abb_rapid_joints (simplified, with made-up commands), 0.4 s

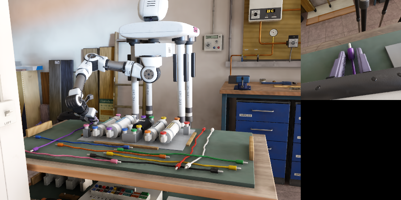R joints 83 104 -118 107 -67 107 -162, 449 -276 31, -77 3 -64, 4 100 0, 26. Torso joints 672. Base. Camera 1785 527 429, -93 -32 -18, -32 95 -2
MoveAbsJ [83.2,104.2,-118.3,106.9,-67.0,107.0,-161.6], v10, fine, tool0;
g_MoveTo 26.1;
Set_torso [672.1];
Set_base [0.0,0.0,0.0];

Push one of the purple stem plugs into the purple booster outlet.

MoveAbsJ [83.1,104.3,-118.3,107.1,-67.2,107.0,-161.8], v10, fine, tool0;
g_MoveTo 0.1;
